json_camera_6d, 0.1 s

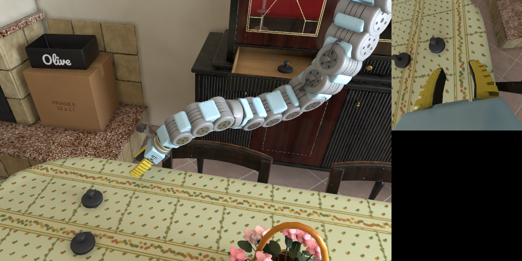R -205 122 1011, -68 56 47, 4 -61 79, 54. Base. Camera 810, 1 -80 -61
{"arm": {"position": [-0.205, 0.122, 1.011], "rotation": [-0.729, -0.560, -0.393, 0.041, -0.609, 0.792], "gripper": 0.054}, "base": [0.000, 0.000, 0.000]}

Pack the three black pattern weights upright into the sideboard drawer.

{"arm": {"position": [-0.205, 0.122, 1.012], "rotation": [-0.730, -0.560, -0.393, 0.041, -0.609, 0.792], "gripper": 0.054}, "base": [0.038, -0.030, 0.043]}
